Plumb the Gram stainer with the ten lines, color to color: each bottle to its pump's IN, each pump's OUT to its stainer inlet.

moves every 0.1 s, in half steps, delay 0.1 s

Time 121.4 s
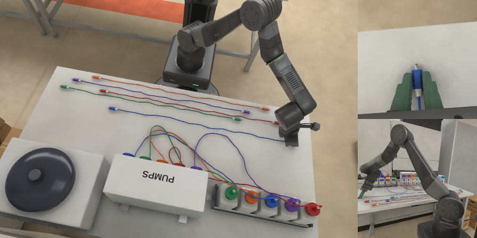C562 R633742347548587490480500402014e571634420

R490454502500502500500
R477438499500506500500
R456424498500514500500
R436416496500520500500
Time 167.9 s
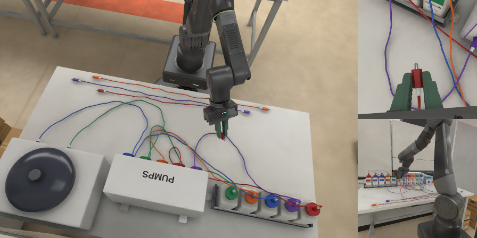C562 R541710339515587453404500471014e534613447

R379508454500542500500
R387514454498542502500
R400520457498542502500
R423532460500538500500
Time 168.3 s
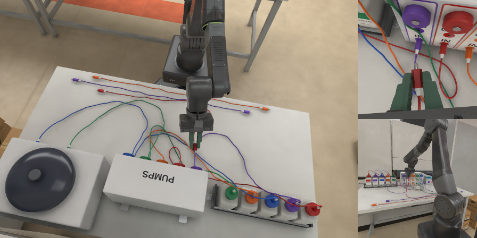C562 R519712330501587450400500498014e531615440

R446542463500532500500
R472544467498522502500
R488538474498514502500
R496524482
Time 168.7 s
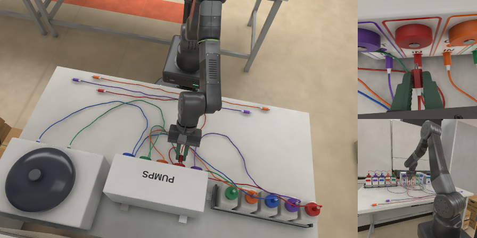C562 R509722322489587451402500521014e529621426

R498512490
R499502496
hold
hold
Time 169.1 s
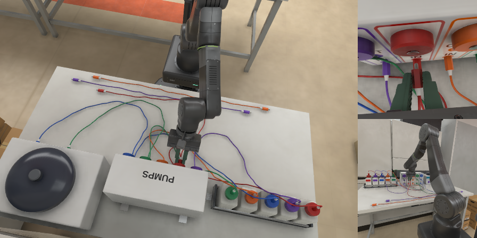C562 R508723320489587451402499521014e529622424

hold
hold
hold
R501500504
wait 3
R498496492500502498500
R496496482
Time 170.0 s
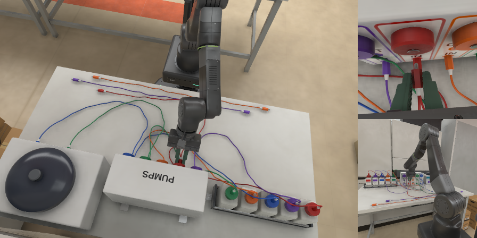C562 R508724320489587451402500521014e529622424

R496498480
R496498482
R496498482
R494498483
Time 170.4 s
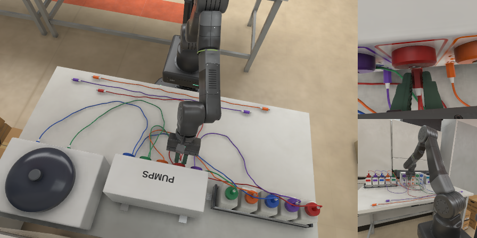C562 R508723316489587452402500522014e529624421

R495498479
R497498478
R498498482
hold
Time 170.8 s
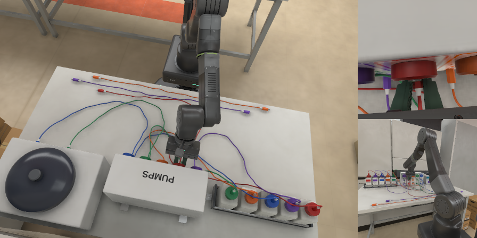C562 R507724314490588453402500522014e529625419

hold
R499498494498500500500
R500498500500500500510
R500498502
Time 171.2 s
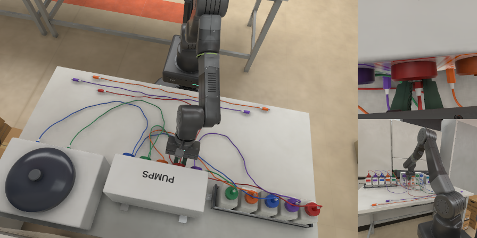C562 R507724314490588454402500522014e529625419

hold
hold
hold
hold
hold
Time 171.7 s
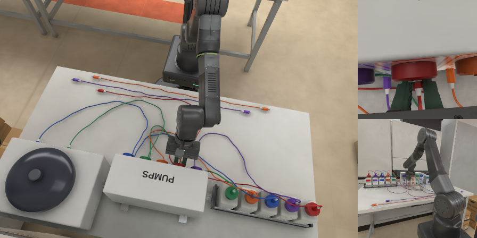C562 R507724314490588454402500522024e529625419

R500498502
hold
hold
hold
R502490508
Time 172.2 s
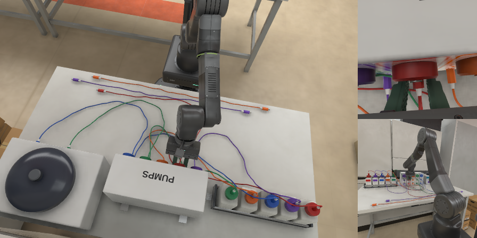C562 R507723314490588453402500522024e529625419

R502480516500502500500
R503468532500508500500
R503462551500516500500
R491460570498526500500
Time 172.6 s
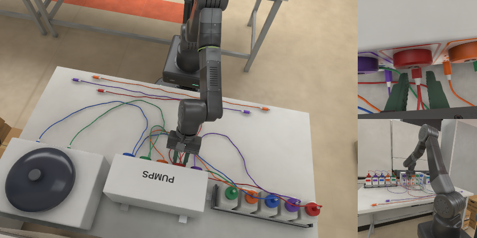C562 R508717320487588454404500528024e529621426

R474468586500532500500
R449480592500538500500
R429492592500544500500
R416502593500544500500
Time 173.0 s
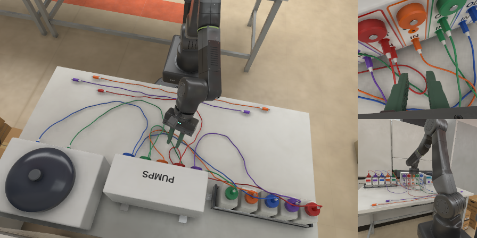C562 R497713339474588459416500554024e528615441

R411504594500544500500
R409504595500544500500
R408504593500544502500
R408506593500544502500
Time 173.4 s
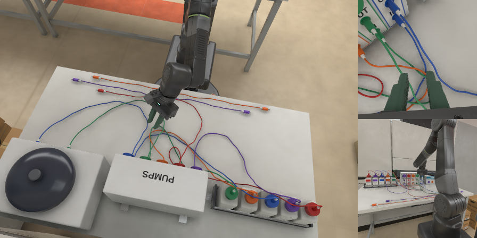C562 R480714357464588468435501576024e525613448

R410506592500544502500
R411504594500546502500
R411506594500546502500
R410514592500544502500
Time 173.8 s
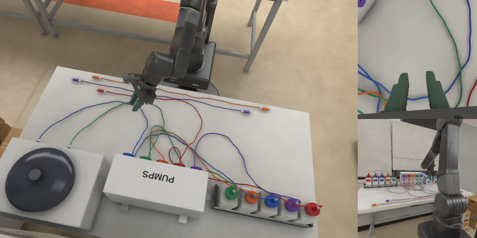C562 R460715378455587482464501593024e522611454

R412522592500544502500
R416532591500544502500
R419540586500544502500
R427542576502540502500
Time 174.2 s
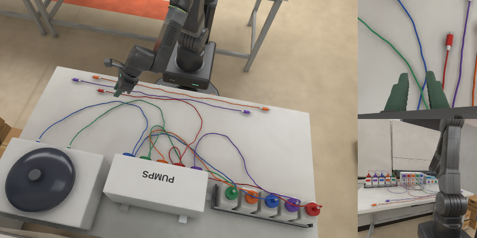C562 R441721398451587498497501600024e517612454

R441538565502534500500
R457528547500524500500
R474518529500516502500
R489508515
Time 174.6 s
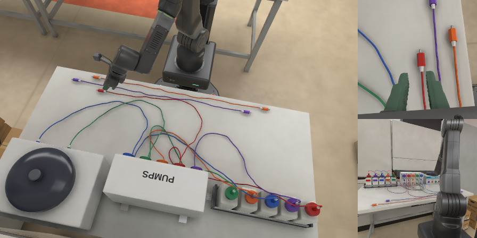C562 R429729411451587510520500598024e507615448

hold
hold
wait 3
R502498500
R502498498
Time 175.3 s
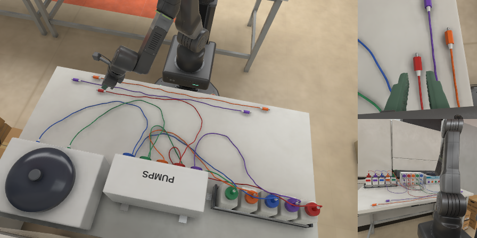C562 R429729411451587510521500598024e507615448

hold
R502500500
R502500502
hold
R498504502
R493514504
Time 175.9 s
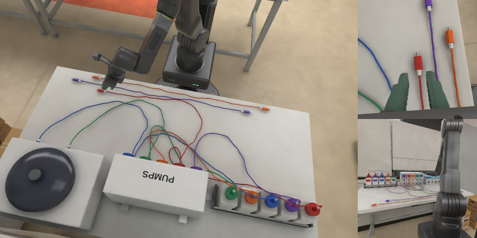C562 R429729411451587510521500598024e506615448

R487528505500498500500
R479542507
R475544508500498500500
R479540507500498500500
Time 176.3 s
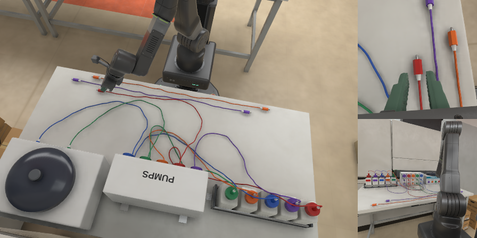C562 R425737412451587510520500598024e500618443

R487528505500498500500
R493516504
R497508503
hold
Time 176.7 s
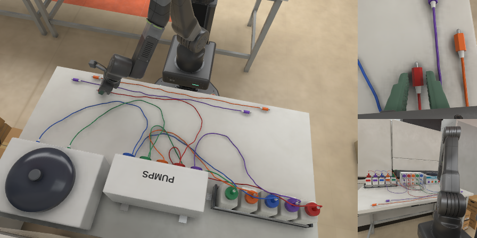C562 R422742413451587510519500598024e496620441

hold
R502498502500500500476
hold
hold
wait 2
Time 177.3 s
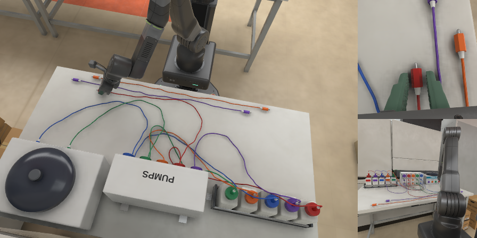C562 R422742413451587510519500598018e496620441

hold
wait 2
R500488500
R500474498
R498456492500494500500
